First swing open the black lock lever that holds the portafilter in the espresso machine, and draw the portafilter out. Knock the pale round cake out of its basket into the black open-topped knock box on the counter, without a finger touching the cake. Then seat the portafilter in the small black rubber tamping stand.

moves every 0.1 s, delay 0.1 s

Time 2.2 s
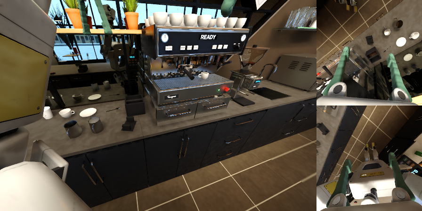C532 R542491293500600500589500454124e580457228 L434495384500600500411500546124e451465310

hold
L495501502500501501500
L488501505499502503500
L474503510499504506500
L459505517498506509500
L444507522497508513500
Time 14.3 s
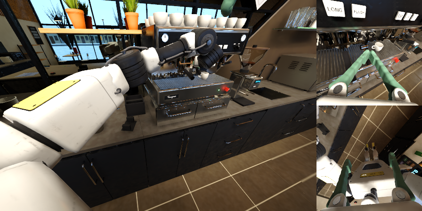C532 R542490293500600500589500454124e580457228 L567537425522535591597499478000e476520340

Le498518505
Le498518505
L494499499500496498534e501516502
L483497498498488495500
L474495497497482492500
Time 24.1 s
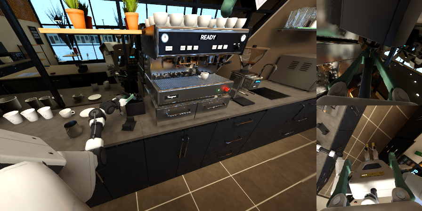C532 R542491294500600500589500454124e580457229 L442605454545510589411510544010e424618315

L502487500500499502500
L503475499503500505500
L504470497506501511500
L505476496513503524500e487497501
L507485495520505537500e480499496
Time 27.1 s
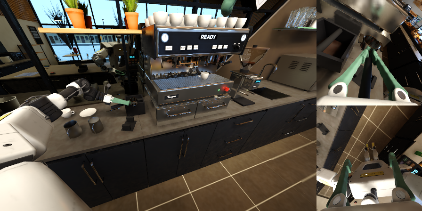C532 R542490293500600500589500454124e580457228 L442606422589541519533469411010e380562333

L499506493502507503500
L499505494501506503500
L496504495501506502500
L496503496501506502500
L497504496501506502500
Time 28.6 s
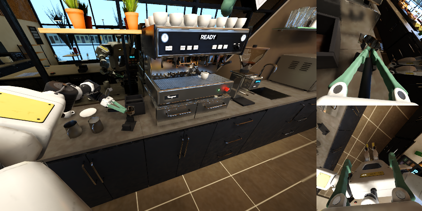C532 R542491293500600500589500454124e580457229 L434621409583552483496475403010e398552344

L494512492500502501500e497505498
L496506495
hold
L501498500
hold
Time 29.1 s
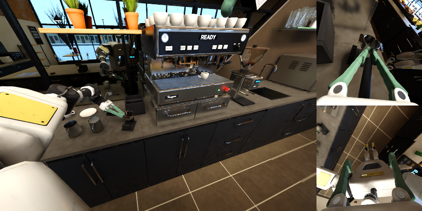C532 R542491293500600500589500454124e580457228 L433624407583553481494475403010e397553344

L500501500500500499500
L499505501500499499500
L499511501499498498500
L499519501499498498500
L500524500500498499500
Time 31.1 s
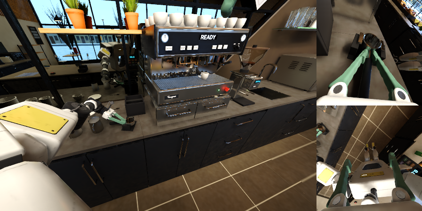C532 R542491293500600500589500454124e580457229 L433643407585550483496474404012e403573342

L496496502500500501525
L492493503
L488490503e497500499
L487482505e492493499
L488477506501500500518e492489500
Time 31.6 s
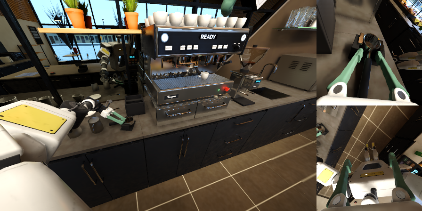C532 R542490293500600500589500454124e580457228 L429639408584551483497473404042e401571341

L494470506e488477501
L498464505
L497460504
L494460502
L494468501
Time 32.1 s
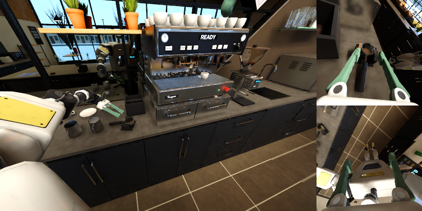C532 R542491293500600500589500454124e580457228 L427621411584551483497474403059e393558342

L496478500
L499490500
hold
L501500500
hold
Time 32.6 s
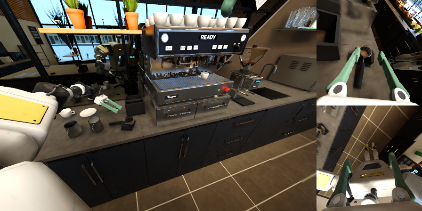C532 R542491293500600500589500454124e580457228 L425614411584551483497474403059e389550341

hold
hold
hold
hold
hold
hold
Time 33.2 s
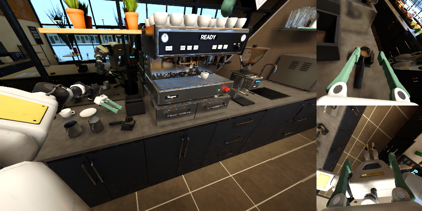C532 R542491293500600500589500454124e580457228 L425613411584551483496474403059e389550341

hold
hold
hold
hold
hold
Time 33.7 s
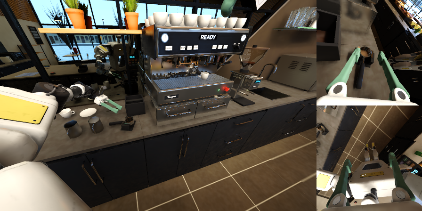C532 R542491293500600500589500454124e580457228 L425613411584551483496474403059e389550341

done
